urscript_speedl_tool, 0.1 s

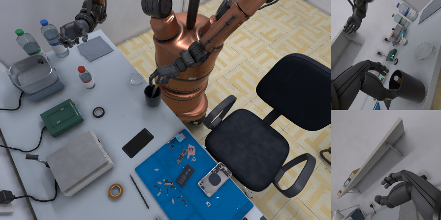R -251 410 445, 49 -15 -86, -87 -12 -48, 29, tips 13 18 105, 20 60 105, 5 60 105, -9 34 55. L -9 675 485, -32 91 -25, 91 37 20, 48, tips 13 -9 104, 20 -70 105, 5 -70 105, -8 -34 56. Camera 793, 3 88 47, 100 -3 0

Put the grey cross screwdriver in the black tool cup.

speedl(in_tool([0.000, 0.000, 0.000, 0.00, 0.00, 0.00]), a=5) # right
rq_move(161) # right
set_thumb([0.000, 0.000, 0.000]) # right
set_index([0.000, 0.000, 0.000]) # right
set_middle([0.000, 0.000, 0.000]) # right
set_ring([0.000, 0.000, 0.000]) # right
speedl(in_tool([-0.004, -0.032, -0.129, 0.00, 0.00, 0.00]), a=5) # left
rq_move(102) # left
set_thumb([0.000, 0.000, 0.000]) # left
set_index([0.000, 0.000, 0.000]) # left
set_middle([0.000, 0.000, 0.000]) # left
set_ring([0.000, 0.000, 0.000]) # left
